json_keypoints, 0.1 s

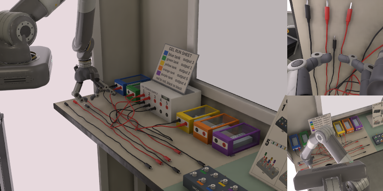R 296 436 823, 4 2 -100, 89 45 4, 15, tips 0 -20 158, 30 123 158, 0 18 160, -30 123 159. Base. Camera 293 -1493 1590, 13 92 -36, 99 -14 -1
{"arm": {"points": [291.6, 433.7, 943.4, 280.6, 427.9, 822.7, 311.7, 443.7, 824.2], "thumb": [0.0, -20.4, 157.8], "index": [30.3, 123.3, 158.3], "middle": [0.0, 17.8, 159.7], "ring": [-30.3, 122.8, 158.8]}, "base": [0.0, 0.0, 0.000]}

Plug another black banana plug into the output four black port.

{"arm": {"points": [291.5, 433.6, 923.2, 280.6, 428.1, 802.5, 311.8, 444.0, 804.1], "thumb": [0.0, -21.1, 158.3], "index": [30.3, 125.0, 156.7], "middle": [0.0, 18.6, 160.1], "ring": [-30.3, 125.3, 156.3]}}
